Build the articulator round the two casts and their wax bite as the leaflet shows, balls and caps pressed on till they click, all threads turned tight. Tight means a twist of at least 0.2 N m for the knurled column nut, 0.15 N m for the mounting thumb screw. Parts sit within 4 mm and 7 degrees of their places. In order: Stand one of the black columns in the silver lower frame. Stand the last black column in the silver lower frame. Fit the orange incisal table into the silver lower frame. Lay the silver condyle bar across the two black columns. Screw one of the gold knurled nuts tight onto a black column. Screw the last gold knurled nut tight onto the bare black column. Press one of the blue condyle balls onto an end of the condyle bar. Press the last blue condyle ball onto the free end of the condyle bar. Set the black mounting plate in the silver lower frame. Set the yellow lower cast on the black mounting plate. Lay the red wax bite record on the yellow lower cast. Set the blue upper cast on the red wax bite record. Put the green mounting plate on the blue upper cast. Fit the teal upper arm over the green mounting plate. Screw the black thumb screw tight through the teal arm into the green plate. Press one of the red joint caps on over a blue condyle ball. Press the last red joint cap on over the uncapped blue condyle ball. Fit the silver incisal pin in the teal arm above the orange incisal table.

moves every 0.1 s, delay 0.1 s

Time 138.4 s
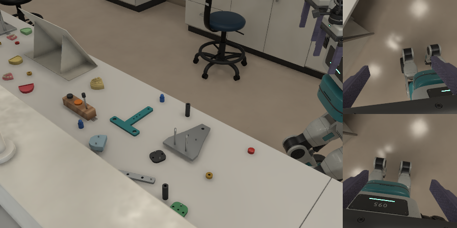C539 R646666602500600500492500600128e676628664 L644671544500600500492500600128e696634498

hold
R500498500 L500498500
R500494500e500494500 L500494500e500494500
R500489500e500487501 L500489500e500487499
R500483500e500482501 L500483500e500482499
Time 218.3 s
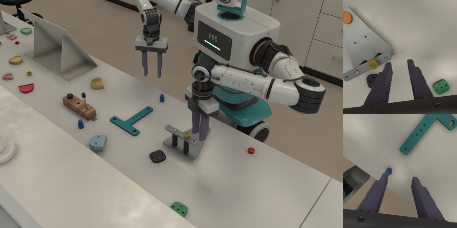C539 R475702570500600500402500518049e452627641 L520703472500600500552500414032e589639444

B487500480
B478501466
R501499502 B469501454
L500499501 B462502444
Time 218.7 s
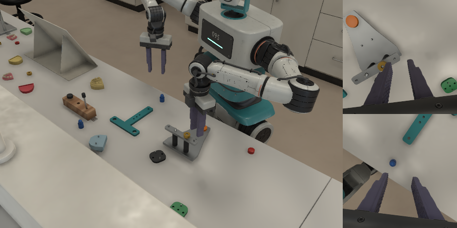C539 R480702580500600500403500525049e461627650 L518703480501600500545500411032e586639446

B457502436
R501500501 L500500501 B454503430
B453503428
B454503430
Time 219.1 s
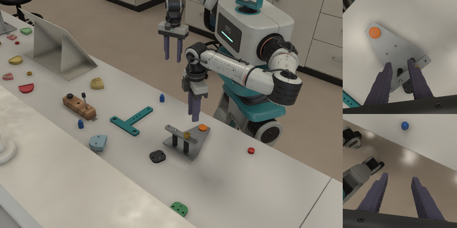C539 R500702608500600500410500544049e493627679 L516703501501600500526500403032e576639453

B457503434
B461503440
B467502449
L500500499 B474501461
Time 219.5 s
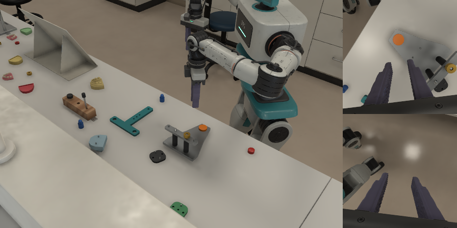C539 R522702627500600500420500559049e533627701 L518703519501600500509500400032e567639463

B483501474
R498500499 B492500487
R498500498 L499501498 B502500493
B511500487
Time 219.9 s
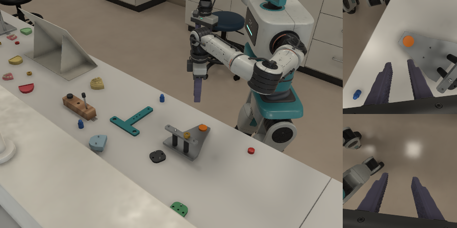C539 R533702635500600500425500566049e551627707 L521703528500600500500500400032e565639468

B520499475
R499501501 B528499462
R499501502 L499500502 B535498451
B541498443
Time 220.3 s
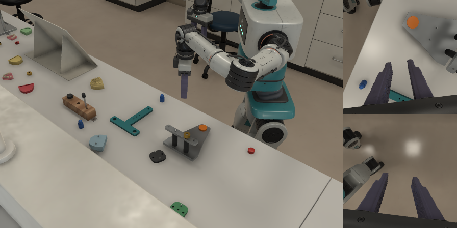C539 R527702642500600500432500573049e551627711 L505703537500600500490500400032e548639471

L499500501 B547497436
B551497430
L499501501 B554496426
B555496425
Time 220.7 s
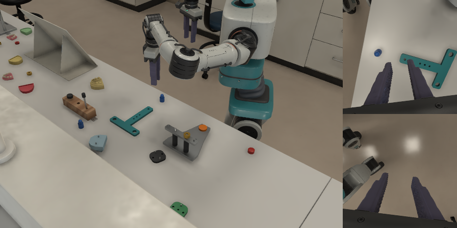C539 R517702660500600500448500585049e555627722 L474703562500600500470500404032e505639488

R501500501 B554496426
B551497429
B548497434
B543497440
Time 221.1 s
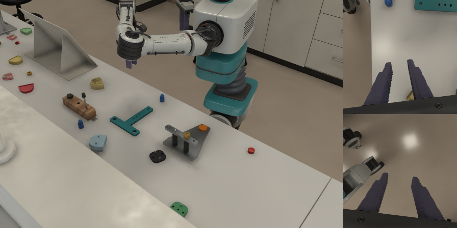C539 R511702682500600500469500595049e563627734 L447703596501600499450500414032e460639518

B537498449
B530499459
R500499498 B522499470
B513500482
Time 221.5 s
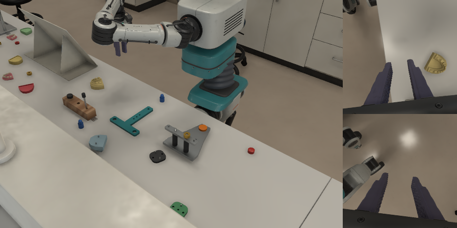C539 R510702697500600500483500599049e569627742 L433703621500600499437500422032e432639544

L501499498 B506500493
R500500499 B508500498
B519500498
B533500495
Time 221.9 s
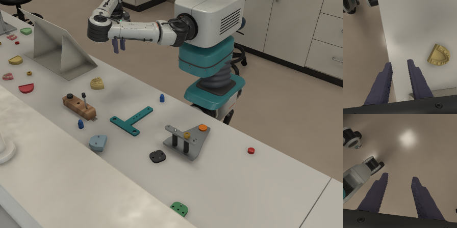C539 R509702700500600500485500599049e569627744 L431702626500600500436500424032e426639551

B546500493
B554500492
B559500491
B561499490
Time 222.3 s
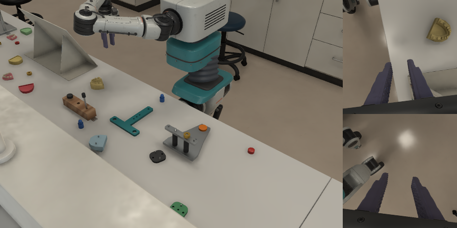C539 R494702714500600500487500599049e557627755 L414703641500600500434500425032e411639564

B560499490
B555499491
B548500493
B539500494
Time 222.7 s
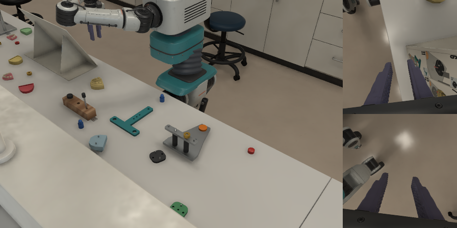C539 R476702732500600500490500600049e540627771 L394703662500600499432500427032e388639585

B527500496
B514500498
hold
hold
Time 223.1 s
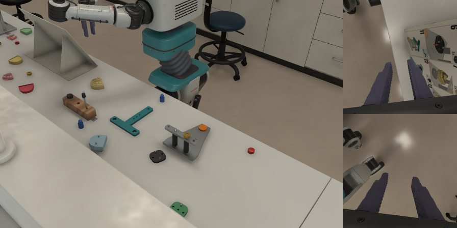C539 R469702739500600500491500600049e532627779 L387703670500600499431500428032e378639595

hold
hold
hold
hold
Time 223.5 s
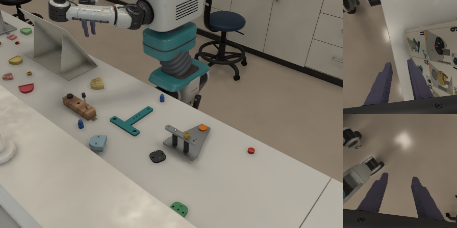C539 R469702738500600500491500600049e532627778 L387703669500600500431500428032e378639595

hold
L500484500
L500467500
L500455500
L499450500500498500500
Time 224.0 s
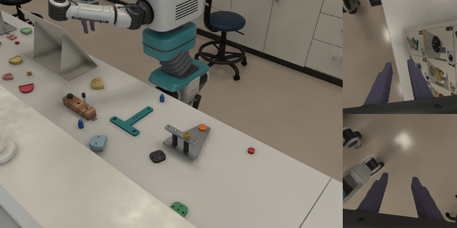C539 R469702738500600500491500600049e532627778 L387696669500600500431500428032e378637595

L493449500500491500500e505478506
L486453499499483500500e506477506
L477467498499470500500
L469483498500459500513
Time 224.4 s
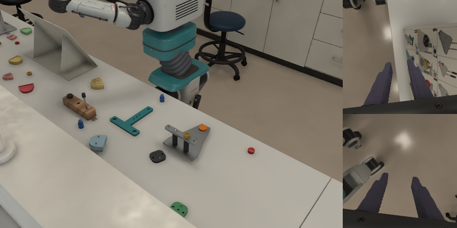C539 R469702738500600500491500600049e532627778 L384673669500600500442500419032e380628597

L464492498500455500500
L464496497500455500500e501496502
L465498497500455501500e501495503
L465497497500455501500e501496503
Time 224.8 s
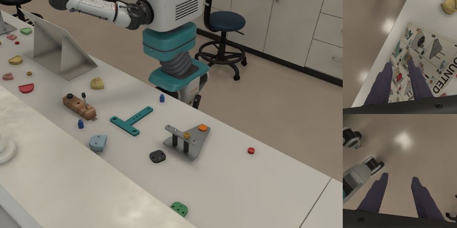C539 R469702738500600500491500600049e532627778 L369668668501600500504500400032e381626598

L466498496500455501500e500496505
L467498494499455501500e500497506
L468498491499455500500e501496505
L468499490500455501500
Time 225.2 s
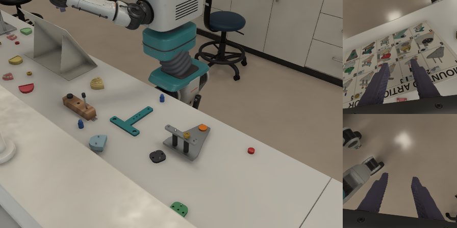C539 R469702738500600500491500600049e532627779 L354667666501600500568499426045e381624600

L469499488500455501500
L470499486500455501500
L471499484500455501500
L472500481499455500500e501497503
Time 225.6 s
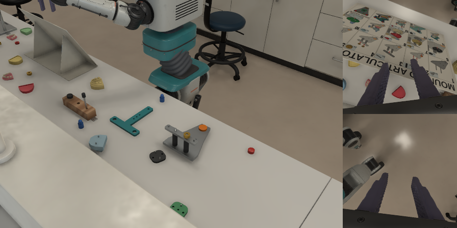C539 R469702738500600500491500600049e532627778 L340666660500600500599500487045e381624602

L473501479499454500500e501497503
L474500479500455501500e500499503
L474500477500455501500e500500504
L474500476500455500500e499500507
